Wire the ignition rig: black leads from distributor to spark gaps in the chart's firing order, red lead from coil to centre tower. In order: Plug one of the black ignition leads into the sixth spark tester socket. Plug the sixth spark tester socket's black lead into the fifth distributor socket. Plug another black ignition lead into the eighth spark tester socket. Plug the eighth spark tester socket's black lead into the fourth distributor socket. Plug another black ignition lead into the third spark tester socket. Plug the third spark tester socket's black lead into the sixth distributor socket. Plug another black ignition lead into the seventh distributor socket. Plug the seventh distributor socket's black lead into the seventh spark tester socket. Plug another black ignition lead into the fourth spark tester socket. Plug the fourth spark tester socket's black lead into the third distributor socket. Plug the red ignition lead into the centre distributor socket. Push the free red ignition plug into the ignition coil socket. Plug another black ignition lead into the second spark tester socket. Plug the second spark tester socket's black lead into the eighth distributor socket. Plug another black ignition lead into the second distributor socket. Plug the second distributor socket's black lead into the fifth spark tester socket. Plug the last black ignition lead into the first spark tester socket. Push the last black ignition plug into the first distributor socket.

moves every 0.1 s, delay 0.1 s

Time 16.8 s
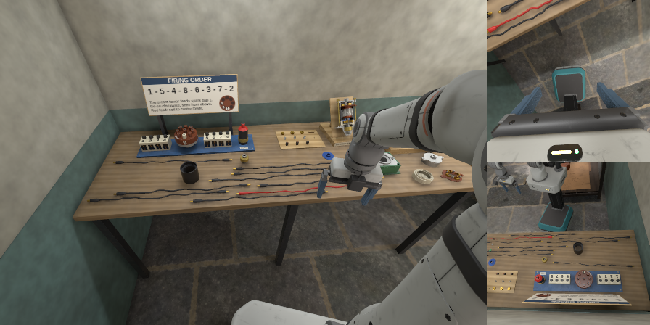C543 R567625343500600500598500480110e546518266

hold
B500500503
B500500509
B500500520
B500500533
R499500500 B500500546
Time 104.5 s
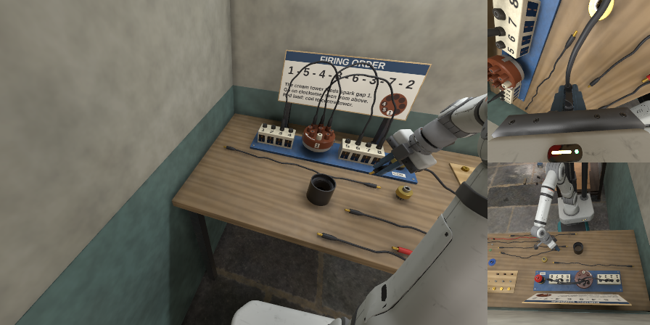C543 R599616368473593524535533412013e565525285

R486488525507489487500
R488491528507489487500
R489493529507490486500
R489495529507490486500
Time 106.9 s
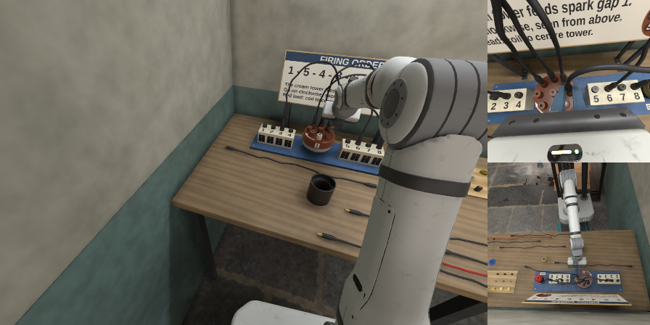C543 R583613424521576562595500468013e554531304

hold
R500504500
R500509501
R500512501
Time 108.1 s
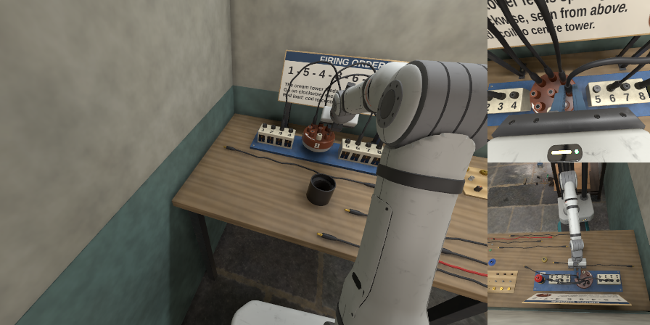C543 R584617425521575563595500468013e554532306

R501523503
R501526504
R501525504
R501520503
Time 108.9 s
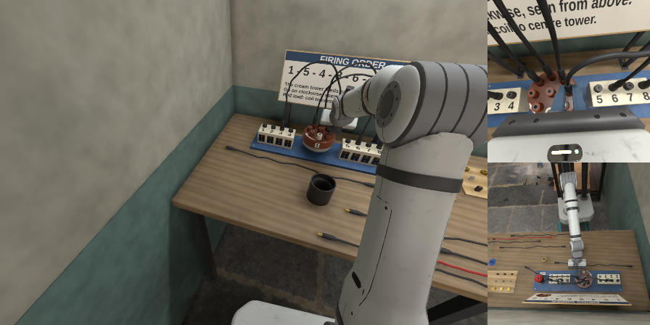C543 R584620424521575563595500468013e554533306

hold
hold
R499496498500500500510
R499497498500500500506
R499497498
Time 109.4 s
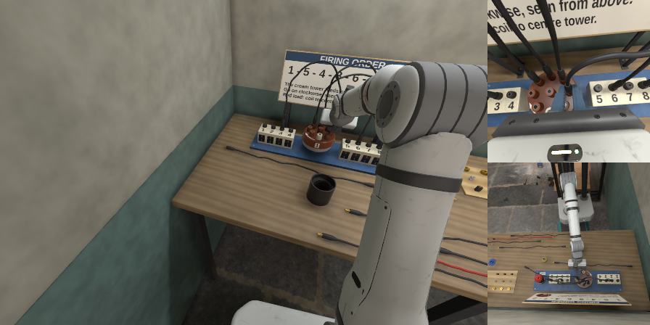C543 R584619425521575563595500468020e554533306

hold
R498496495
R495488486
R498485478497498499506
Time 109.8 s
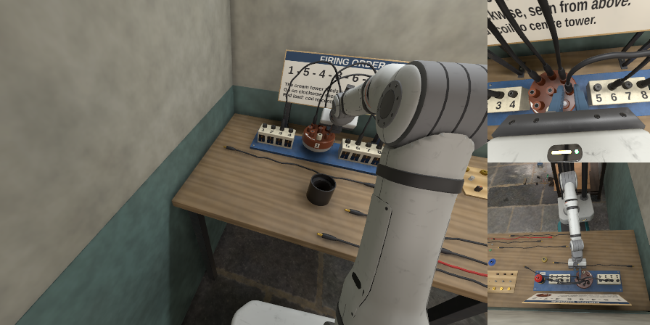C543 R583618423521575562595500468019e553531303

R505488475491494497500
R513494475486491496500
R519498475485491495500
R523499475485491495500
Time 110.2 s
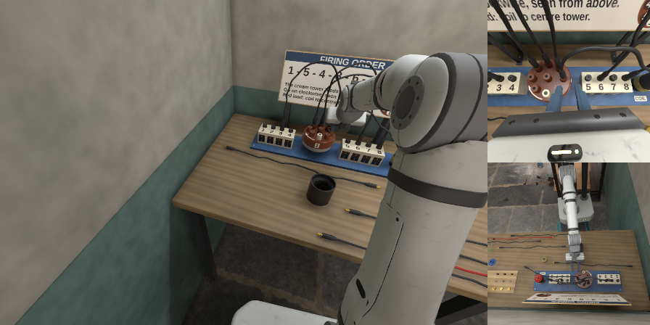C543 R586613412519583553597492478025e555528298

R527501474485491496500
R530503474485490496500
R531504474485490495500
R532504475485491495500
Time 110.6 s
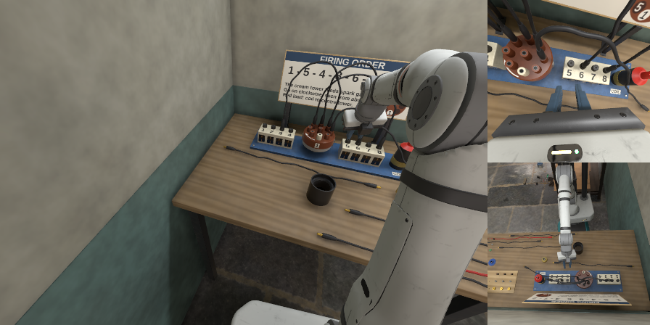C543 R598614401518591536598482496025e559529297

R534504475485491495500
R535505476485491495500
R535506477485491495500
R535506478485491495500
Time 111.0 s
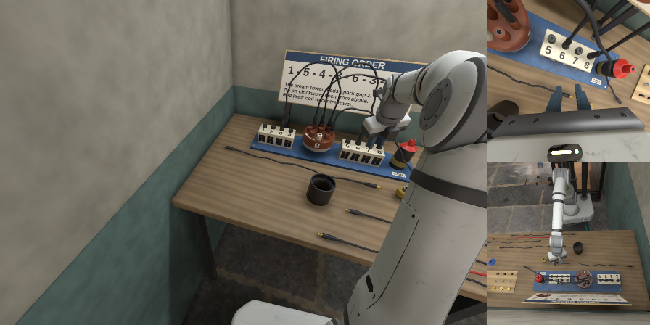C543 R613616391521596518596476514025e565531300

R535507478485491495500
R535507479485491495500
R536507480485491495500
R536508482486491495500
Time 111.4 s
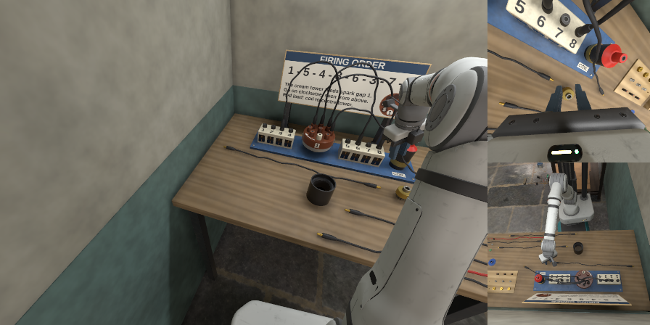C543 R626619382526596502592474531025e569534303

R536509483486491494500
R535509485485491494500
R535509487485491495500
R535510489485491495500
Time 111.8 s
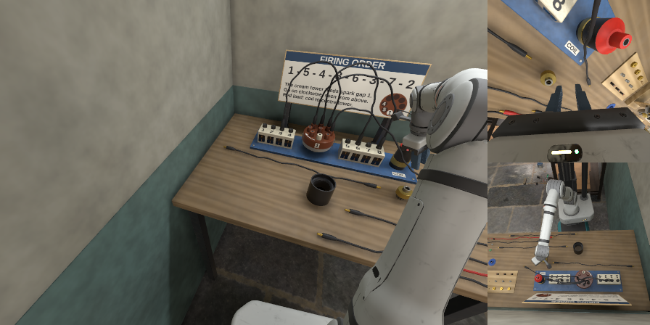C543 R642622375535593486584476549025e576540308

R535511490485490495500
R533512492486490495500
R530512494486491495500
R527512496485491495500
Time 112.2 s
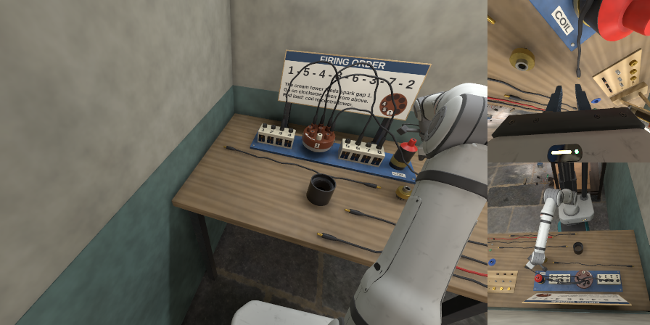C543 R657627371544585472574483565025e583548314

R525512497485491495500
R518508498489493496500
R508503498495496497500
hold
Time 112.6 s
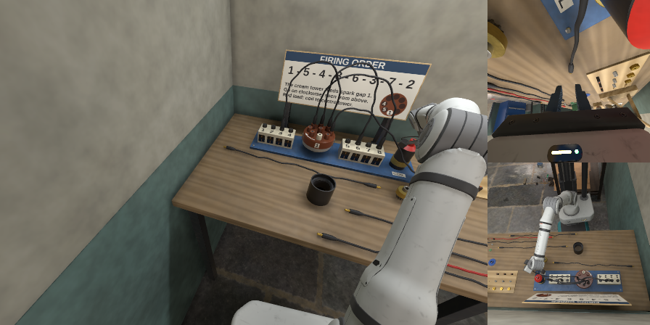C543 R667632370553575461565493576025e587556320

R500499500500500500500
hold
hold
R502503500501502504496
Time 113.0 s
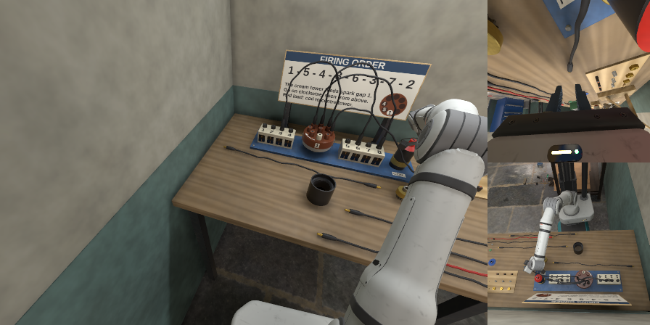C543 R668632369554574461564494577025e588556320

R505507500502503507500
R508510500502504509500
R507512499502503508500
R506525498501502505500
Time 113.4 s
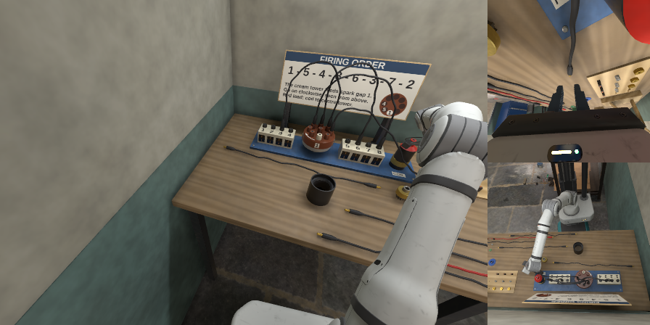C543 R670635370546579460567498574021e591560321

R504537497
R505532496
R506517494
R505508494
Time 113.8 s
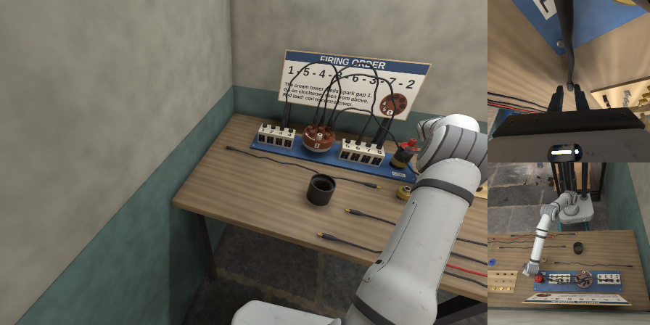C543 R673648368542582460568501573021e596566322

R503506497
R501503499
hold
hold
